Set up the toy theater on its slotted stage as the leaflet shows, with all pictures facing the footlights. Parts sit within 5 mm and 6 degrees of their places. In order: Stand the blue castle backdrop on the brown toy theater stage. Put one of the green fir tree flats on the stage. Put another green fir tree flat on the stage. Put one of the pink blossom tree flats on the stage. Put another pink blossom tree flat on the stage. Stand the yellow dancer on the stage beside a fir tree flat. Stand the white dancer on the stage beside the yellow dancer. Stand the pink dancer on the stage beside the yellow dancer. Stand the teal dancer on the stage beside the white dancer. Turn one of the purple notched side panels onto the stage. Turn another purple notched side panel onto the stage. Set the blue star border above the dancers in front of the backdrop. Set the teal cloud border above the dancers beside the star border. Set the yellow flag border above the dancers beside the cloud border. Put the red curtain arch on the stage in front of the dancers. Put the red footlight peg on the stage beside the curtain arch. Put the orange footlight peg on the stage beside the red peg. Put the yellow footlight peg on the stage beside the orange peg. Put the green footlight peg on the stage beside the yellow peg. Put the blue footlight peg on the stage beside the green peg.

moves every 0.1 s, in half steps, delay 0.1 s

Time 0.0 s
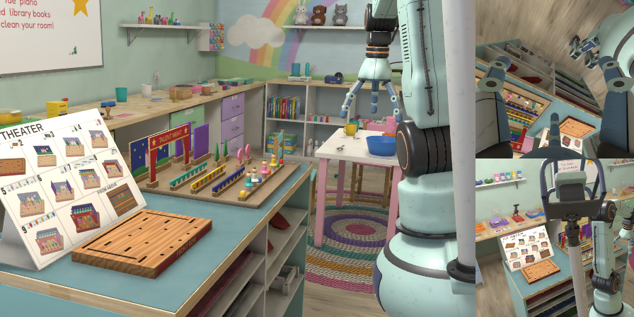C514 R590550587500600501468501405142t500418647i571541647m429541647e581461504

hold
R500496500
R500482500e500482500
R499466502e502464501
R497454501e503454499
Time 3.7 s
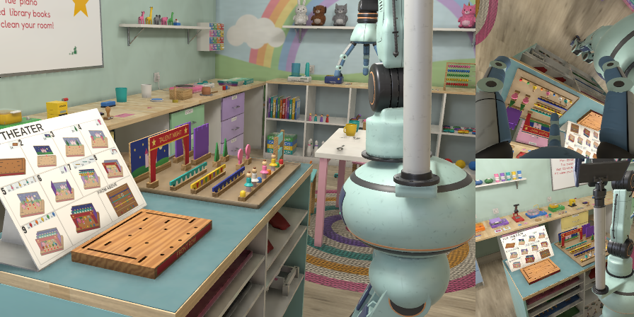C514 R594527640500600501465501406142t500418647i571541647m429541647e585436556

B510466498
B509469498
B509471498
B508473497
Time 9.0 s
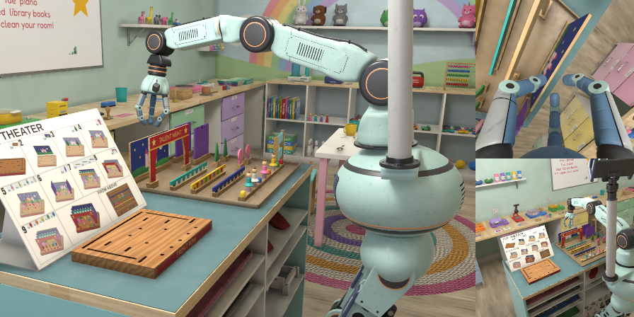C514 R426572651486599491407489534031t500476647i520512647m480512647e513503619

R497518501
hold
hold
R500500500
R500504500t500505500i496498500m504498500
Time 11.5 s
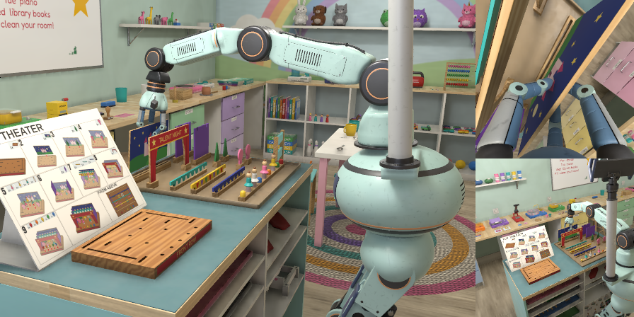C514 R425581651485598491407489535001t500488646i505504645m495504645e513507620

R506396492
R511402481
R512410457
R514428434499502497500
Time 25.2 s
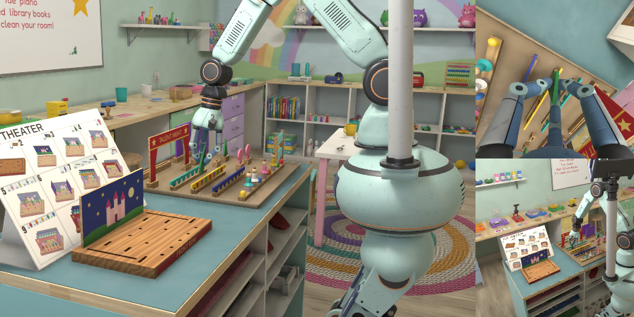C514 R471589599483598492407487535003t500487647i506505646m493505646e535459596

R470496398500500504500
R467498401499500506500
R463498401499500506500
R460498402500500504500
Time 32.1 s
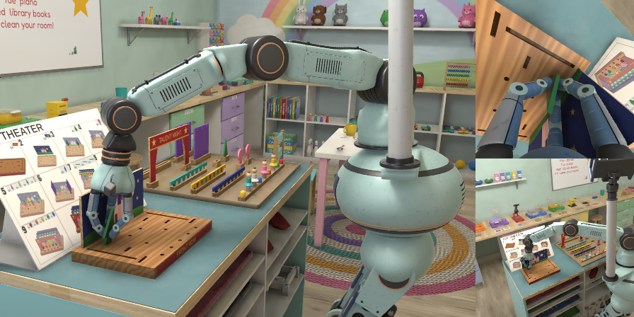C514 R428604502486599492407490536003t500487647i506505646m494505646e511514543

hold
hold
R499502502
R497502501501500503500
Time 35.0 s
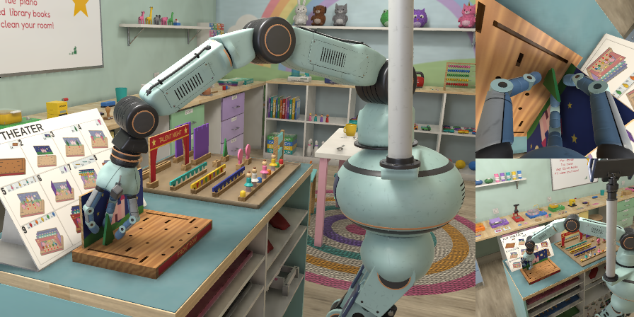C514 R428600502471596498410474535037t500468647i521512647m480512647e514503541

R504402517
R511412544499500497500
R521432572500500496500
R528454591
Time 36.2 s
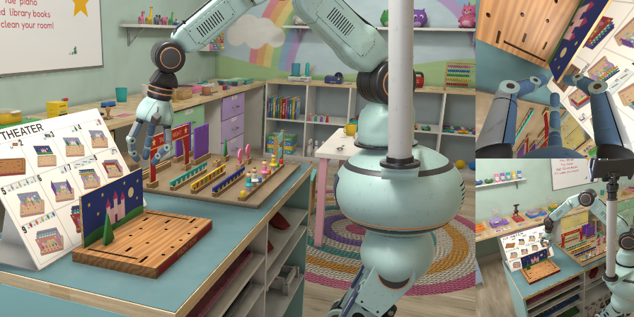C514 R442574551477597498409479535031t500477647i521512647m480512647e527466570

R531506605501500494500
R531504605502500495500
R531506605502500495500
R530506602501502494500
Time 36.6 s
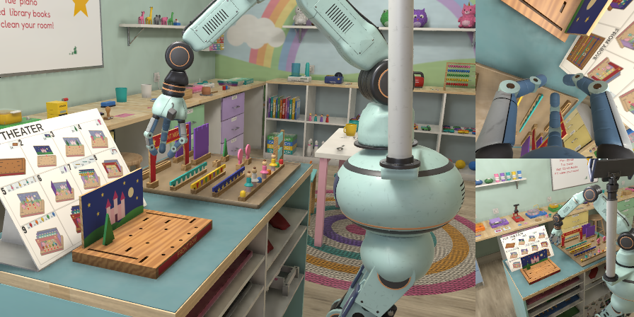C514 R449576574481598498408483535031t500477647i521512647m480512647e530462580

R531506605501502494500
R531506605502500495500
R531506605502500495500
R531506605502500495500
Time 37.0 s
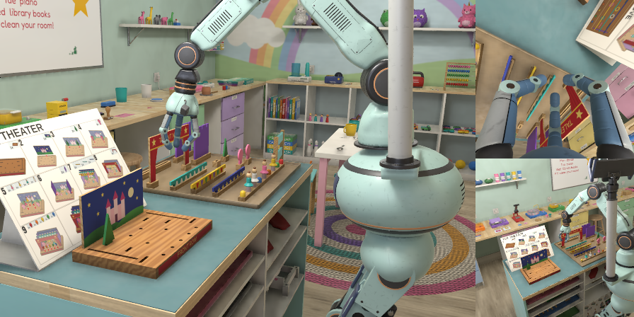C514 R456577597485599499407486535031t500477647i521512647m480512647e532461591

R530506602500500496500
R531506605501500494500
R531504605502500495500
R529504604502502495500
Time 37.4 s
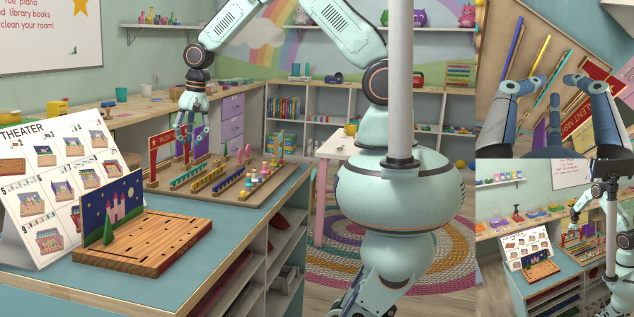C514 R463578620489599499407490535031t500477647i521512647m480512647e533461601

R530506602
R529506604502500496500
R531506605502500495500
R529506604502500495500
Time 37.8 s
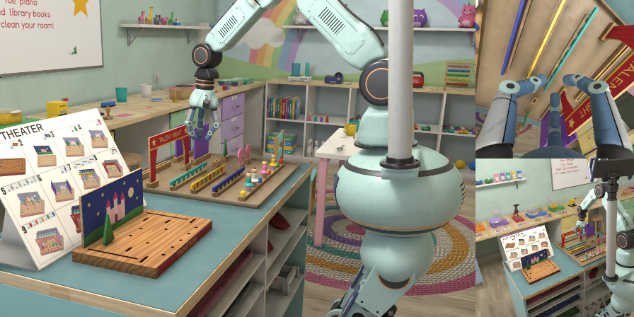C514 R469579644492600500407493535031t500477647i521512647m480512647e535464612

R529506604502500496500
R531506605502500496500
R529504604502500496500
R529506604502502496500
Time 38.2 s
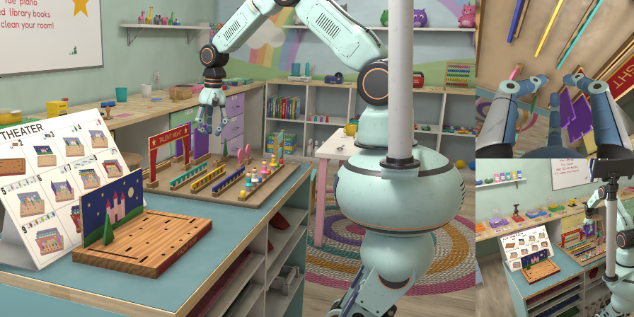C514 R476581667496600500406496535031t500477647i521512647m480512647e536470623

R530506602502502496500
R527508597
R524510589501500498500
R521518572
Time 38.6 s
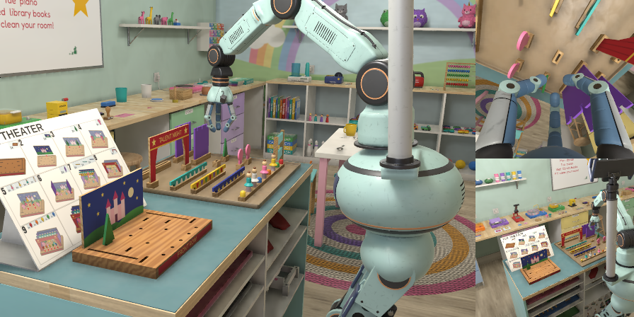C514 R482582689498600500407498536031t500477647i521512647m480512647e537478635

R515524555501500498500
R509528530
R505528513503500499500
R500516504
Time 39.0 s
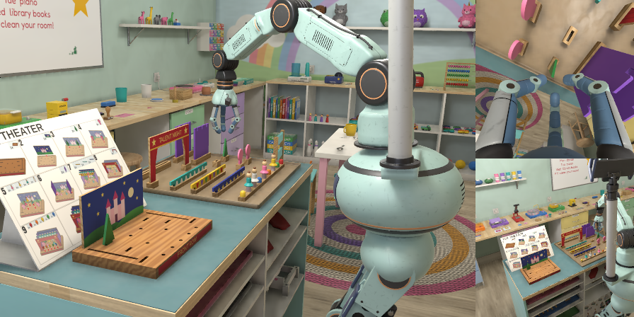C514 R486587702499600500407499536031t500477647i521512647m480512647e538487642

R500506500
hold
hold
R500524500t500506500i495497500m504497500
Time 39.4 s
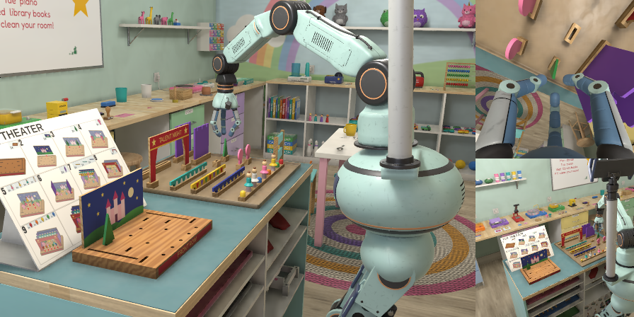C514 R486589702500600501407499536031t500477647i521512647m480512647e537488643

R498548499
R498558499t500506500i495497500m505497500
R500554500t500506500i495497500m505497500
R500544500t500506500i495497500m505497500
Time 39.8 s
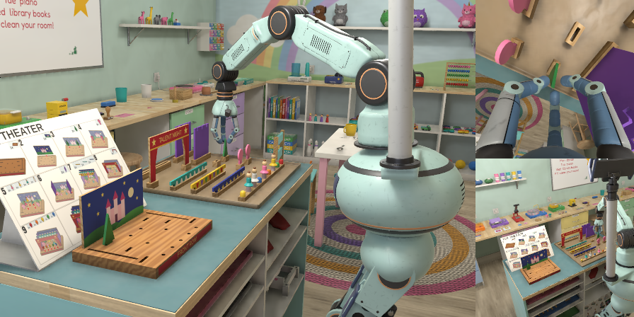C514 R486597702500600501407499536021t500482647i516510647m484509647e536493644

R500532500t500506500i495497500m505497500
R500518500t500501500i495497500m505497500
Rt500500499i495497499m505497499
Rt500504498i497498498m502498498
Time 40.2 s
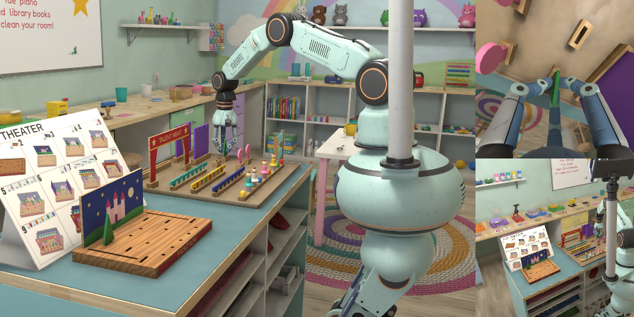C514 R486605702500600501407499536009t500487648i511507647m489507647e535497645

Rt500509496i495496496m505497496
Rt500510496i493495495m507495495
hold
Rm505495497
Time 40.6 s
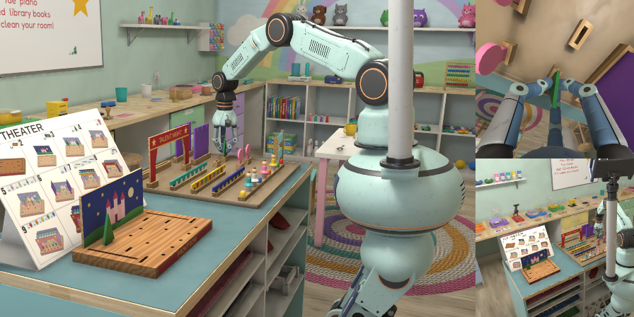C514 R486605702500600501407499536004t500488647i507506645m493506645e535497645

R499496502i496495497
R499484502
R500466500
R500446491
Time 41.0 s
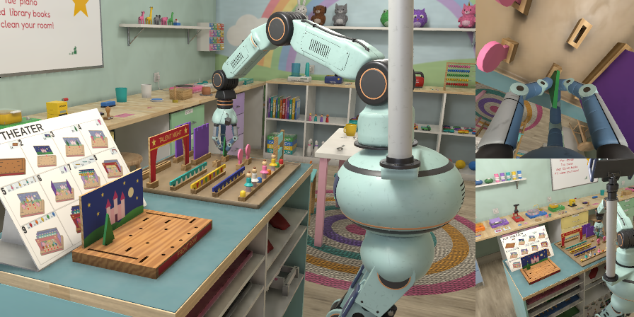C514 R486602702499600501407499536004t500488647i507506645m493506645e535496645

R497434477
R493438447499498502500
R490450417501498503500
R490468398501500503500t500509496m503495498
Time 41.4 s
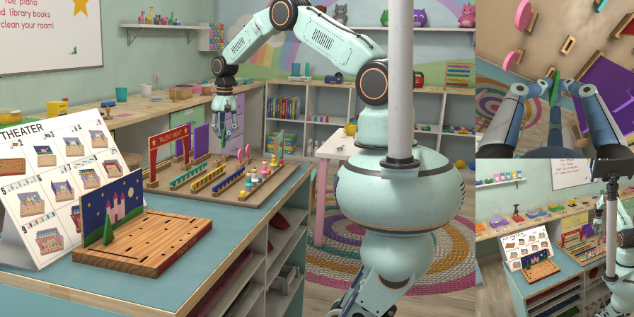C514 R485589694498600502406498535004t500488647i507506645m493506645e537485640

R494486393
R498496390499500502500
R499498388
R499498388499500502500
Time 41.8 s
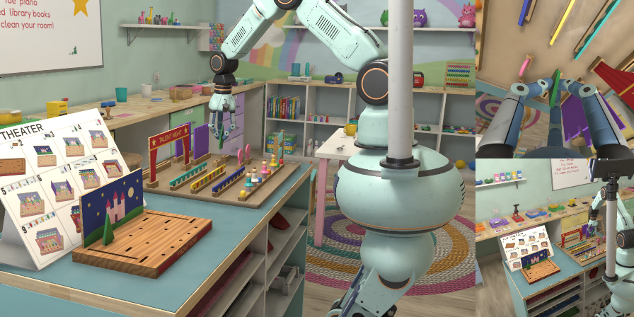C514 R484586671496600503407496535004t500488647i507506645m493506645e538471627

R498500390500500504500
R499500393
R498500390499500502500
R493500390500500504500
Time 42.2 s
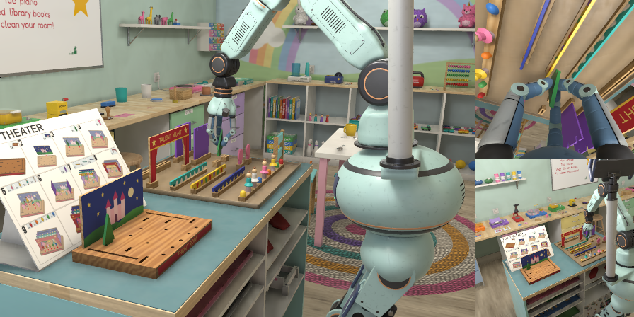C514 R483586646494600503407493535004t500488647i507506645m493506645e539462614

R488500392i497495498m503494498
R485500393499500502500
R479500393500500504500t500508496i495495496m505495496
R474500395500498504500
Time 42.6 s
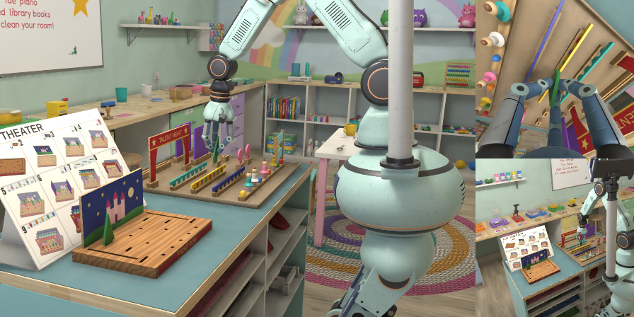C514 R480586622491600504407490535004t500488647i507506645m493506646e538458603

R469500397500498504500
R462500396
R457500398500500504500
R452500400
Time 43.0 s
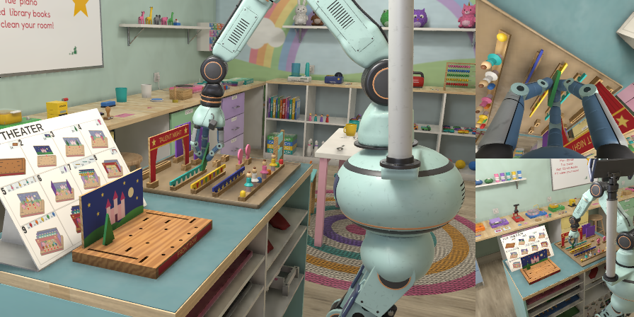C514 R473586599489599505407488534003t500488647i506506645m493506645e536457592

R451500402500500504500
R448500403
R446498404500500504500
R446498404
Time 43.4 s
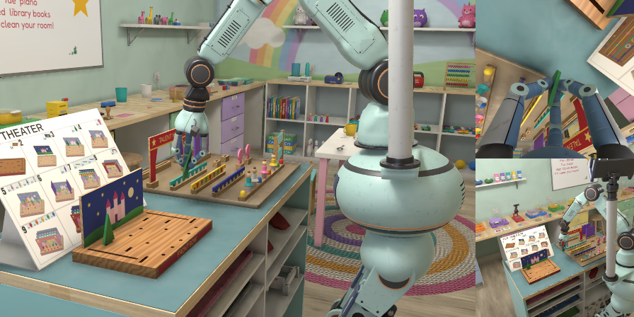C514 R462586577486599506407485535003t500488647i506506645m493506645e531461581

R447500402498500504500
R450502404500500504500
R452504405i496495498m504496498
R458510407
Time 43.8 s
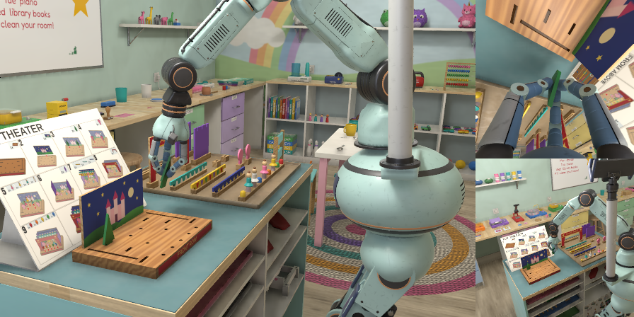C514 R450586556484598507408482535003t500488647i506506645m493506645e525468570

R466520418498498504500
R475534437
R486542461i495495496m505495496
R493540482499500502500
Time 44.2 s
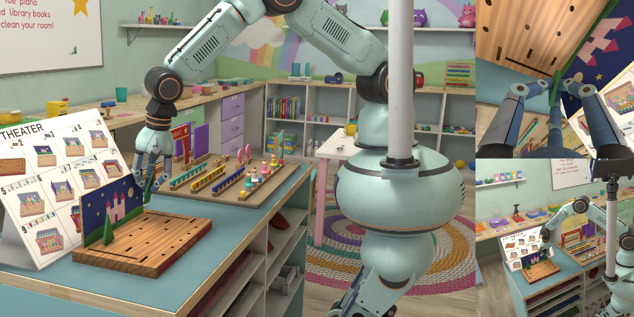C514 R444592540482598506408481534003t500488647i507506645m493506645e520477560

R499532493
R500518500
hold
hold
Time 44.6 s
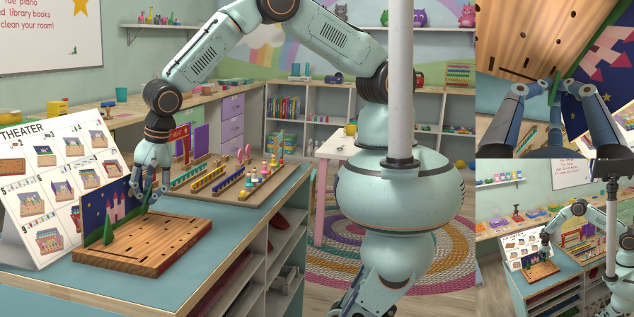C514 R443597538482598506408481534003t500488647i506506645m493506645e518481558

R500500500
R500502500501500498500
R497504501497500488500
R496506500491502476500
R496508498493500482500
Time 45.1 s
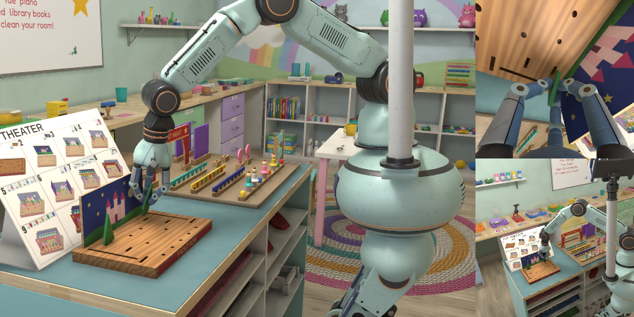C514 R443598538486599505407485534003t500488647i506506645m493506645e517483559

R498508499
R500506500
R502506501
R500506500
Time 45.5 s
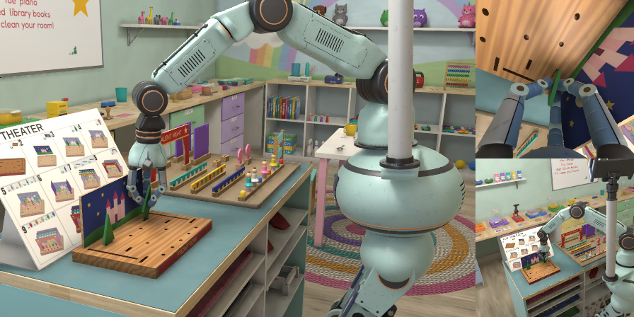C514 R443599538494600502406493535003t500488647i506506645m493506645e514487559

R500506500
R500504500
R500502500
hold
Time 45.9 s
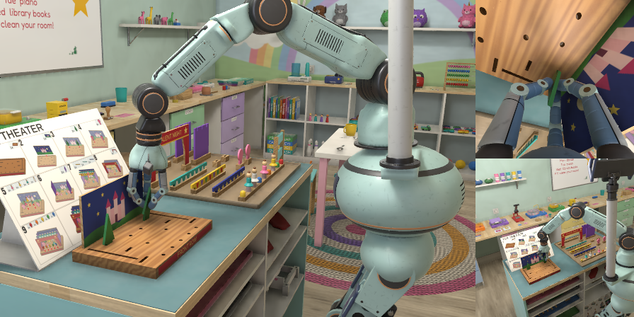C514 R443601538494600502406493535003t500488647i506506645m493506645e514488559

hold
R497502501499502502500
R497504501500502504500
R497506501503500508500
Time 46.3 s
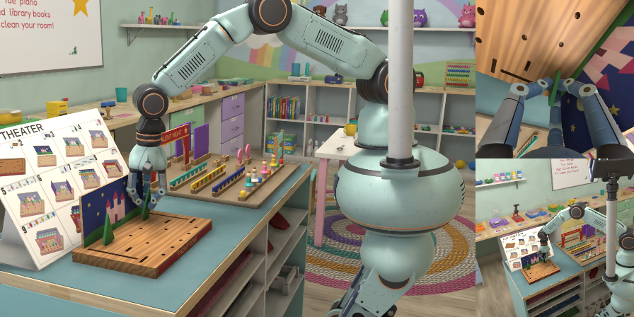C514 R443601538493600502407492536003t500488647i506506645m493506645e514488559

R496504500502500510500
R497504501502500510500
R497506503504500511500
R499510502506500511500
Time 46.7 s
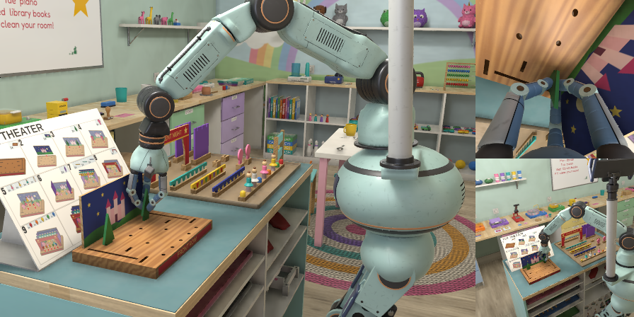C514 R442602538486599504408485535003t500488647i507506645m493506645e515487559

R500512500504500511500
R501510498503500508500
R500508500
R500506500501500503500
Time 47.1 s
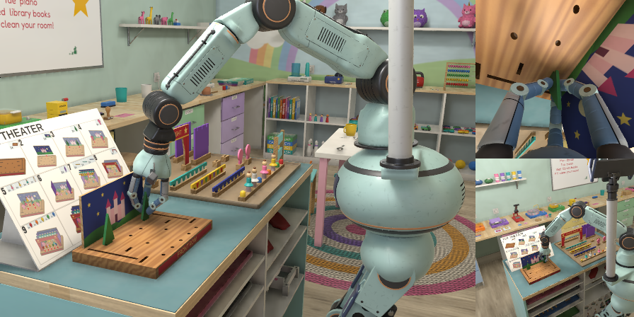C514 R442604538480598507409478535004t500488647i507506645m493506645e515486558

hold
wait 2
Rt500506497i497496498m503496498
Rt500499499i504499500m496499500
Rt500491500i511504501m489504501
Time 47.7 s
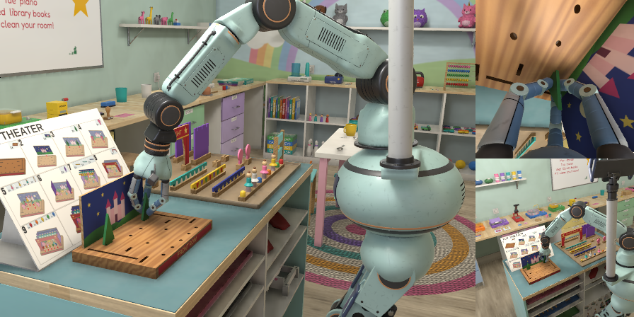C514 R442605538479598507409478535004t500488647i507507645m493507645e515486557

Rt500489500i513505501m487505501
Rt500490500i512505501m488505501
Rt500495500i506503501m494503501
hold
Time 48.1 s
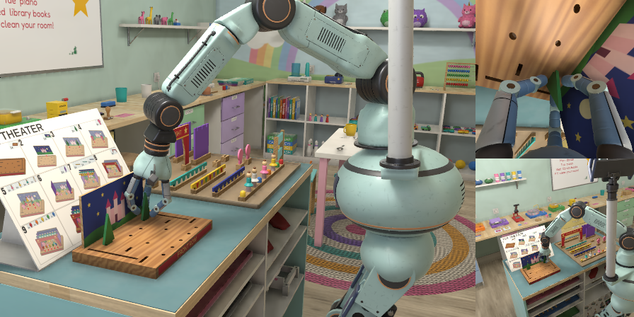C514 R442605538479597507409478535029t500477646i519511646m480511646e515486557

hold
R500490500
R500474500m501500500
R500456500
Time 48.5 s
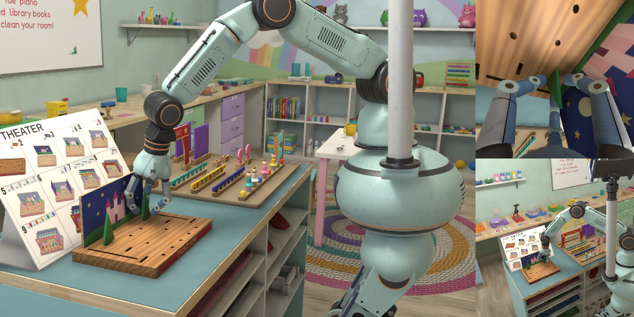C514 R442603538479597507409478535032t500476646i521512647m479512647e516486557

R500440500
R506428511
R514424532499500497500
R525438559497500497500
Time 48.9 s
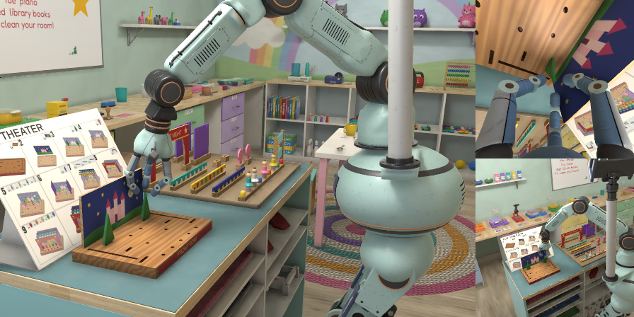C514 R443589540479597507409478535031t500476646i521512647m480512646e520478559

R536464583497500497500
R542486595497500497500
R543496597497500497500
R541498596497500497500
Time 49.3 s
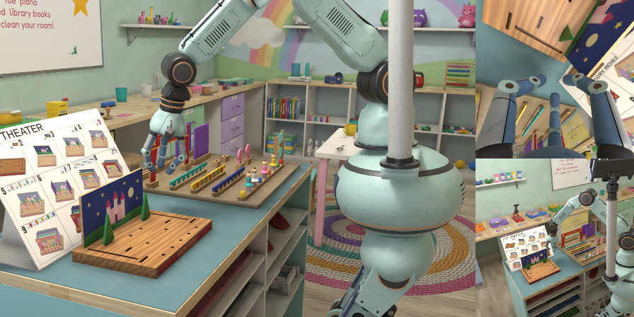C514 R450582558480598504408480535031t500476646i521512647m480512646e527466569

R540500598497500497500
R542502599497500497500
R543500597495500496500
R541500596495500496500
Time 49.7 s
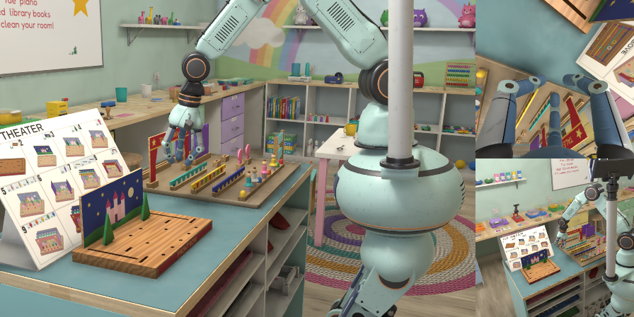C514 R460583580482598502408483535031t500476646i521512647m480512646e531460581

R542500599496500494500
R541500596498500495500
R541500596497500497500
R541500596495500496500
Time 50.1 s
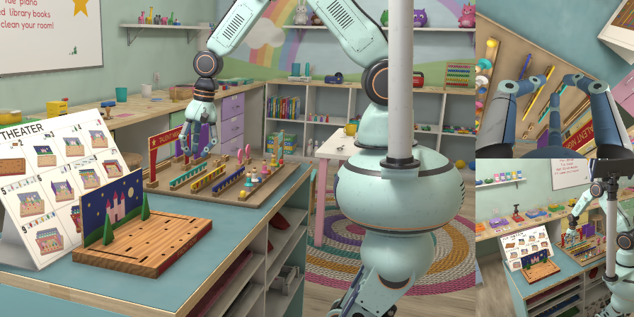C514 R469583601486599498407487536031t500476646i521512647m480512646e536457592

R542500599495500496500
R540500598495498496500
R540500598
R541502596498500495500
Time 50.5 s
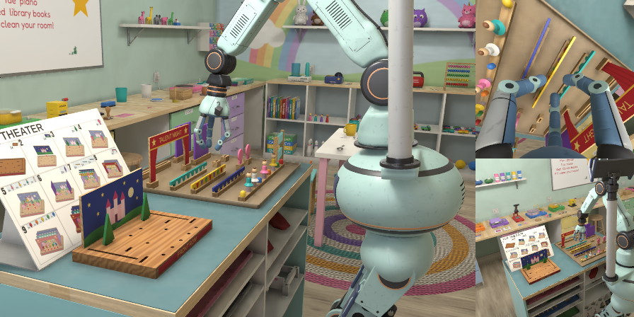C514 R478583623488599494407491535031t500476646i521512647m480512646e539457603

R543500597496500494500
R540500598497500497500
R540502598497500497500
R540502598497500497500
